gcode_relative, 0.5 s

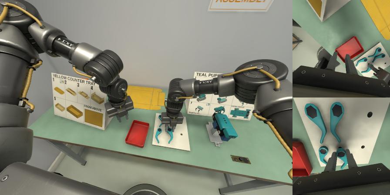R 473 -44 47, -17 -4 -99, 24 -97 0, 29. L 402 201 182, 6 2 -100, 63 -78 2, 25. Base. Camera 132 20 608, 71 17 -68, 23 -97 0

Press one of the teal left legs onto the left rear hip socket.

T1 G91 G1 X-6.9 Y-61.3 Z88.7 A11.2 B-10.7 C11.0 S18.8
